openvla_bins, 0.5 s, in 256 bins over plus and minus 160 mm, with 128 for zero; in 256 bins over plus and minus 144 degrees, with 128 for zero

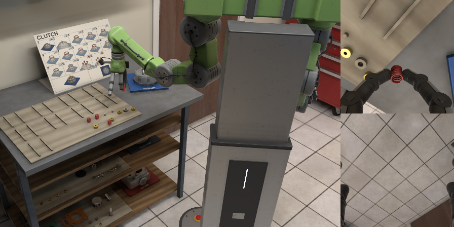R 605 -83 1770, -3 83 55, -100 -6 3, 126, tips 18 -74 147, 18 74 147, -18 74 147, -18 -74 147. L -240 -127 1775, -4 84 55, 12 -54 83, 126, tips 18 102 129, 18 -104 128, -18 -14 147, -18 13 148. Base. Camera 976, 3 -83 -55

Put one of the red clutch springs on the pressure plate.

128 128 128 128 128 128 255 128 128 128 128 128 128 128 128 128 128 128 128 176 73 184 128 139 135 255 128 128 128 128 128 128 128 128 128 128 128 128 128 128 128
